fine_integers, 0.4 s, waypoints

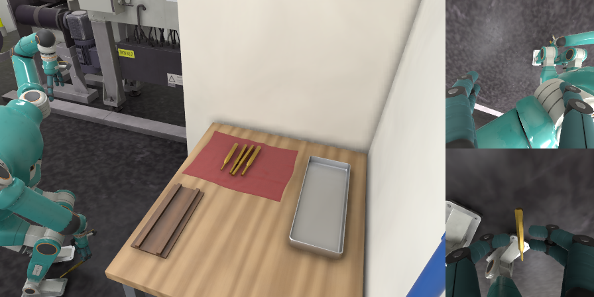R 199 -14 135, -14 -14 -98, 64 -76 2, 26, tips 0 -23 129, 12 21 130, -12 20 130. L 197 328 885, -11 -1 -99, 0 -100 1, 126, tips 0 75 145, 12 -74 147, -12 -74 147. Base. Camera 746 -1112 1583, 12 79 -60, 99 -14 1
19887,-1408,13475,28645,10446,-2696,2626,0,-2280,12916,1152,2066,13024,-1151,2047,13035,19746,32832,88535,31269,-36,-1674,12610,0,7512,14546,1151,-7403,14656,-1152,-7404,14655,0,0,0

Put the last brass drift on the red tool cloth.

18217,-2229,13028,28490,10683,-2859,2622,0,-2180,12916,1152,2105,13121,-1152,2164,13031,19745,32830,88535,31269,-37,-1675,12610,0,7514,14545,1152,-7403,14656,-1152,-7404,14655,1,0,0
